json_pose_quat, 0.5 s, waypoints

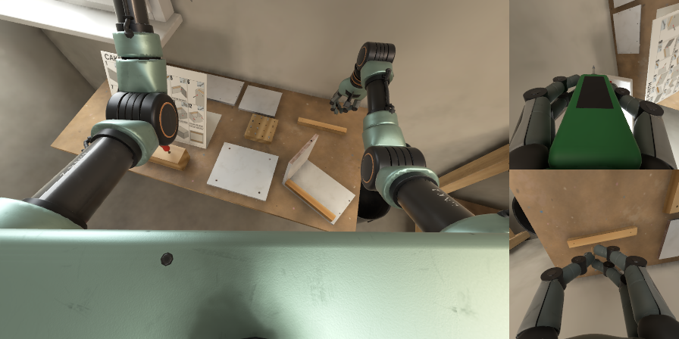R 651 -311 171, 12 2 -99, 40 91 6, 0, tips 0 -8 145, 12 8 147, -12 3 146. L 737 194 533, 68 -2 -73, -61 53 -59, 35, tips 0 26 145, 12 -26 146, -12 -26 146. Base. Camera 117 -1 785, 42 0 -91, 1 -100 0
{"right": {"position": [0.651, -0.311, 0.171], "rotation": [0.056, 0.207, 0.977, 0.020], "gripper": 0.000, "thumb": [0.000, -0.008, 0.145], "index": [0.012, 0.008, 0.147], "middle": [-0.012, 0.003, 0.146]}, "left": {"position": [0.737, 0.194, 0.533], "rotation": [0.317, -0.449, 0.815, -0.187], "gripper": 0.035, "thumb": [0.000, 0.026, 0.145], "index": [0.012, -0.026, 0.146], "middle": [-0.012, -0.026, 0.146]}, "base": [0.000, 0.000, 0.000]}

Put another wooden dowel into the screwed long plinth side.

{"right": {"rotation": [0.056, 0.207, 0.977, 0.019], "thumb": [0.000, -0.004, 0.143], "index": [0.012, 0.003, 0.145], "middle": [-0.012, 0.002, 0.146]}, "left": {"position": [0.737, 0.194, 0.534], "rotation": [0.316, -0.449, 0.815, -0.188], "gripper": 0.020, "thumb": [0.000, -0.016, 0.122], "index": [0.012, 0.005, 0.134], "middle": [-0.012, 0.011, 0.128]}, "base": [-0.018, 0.004, -0.128]}
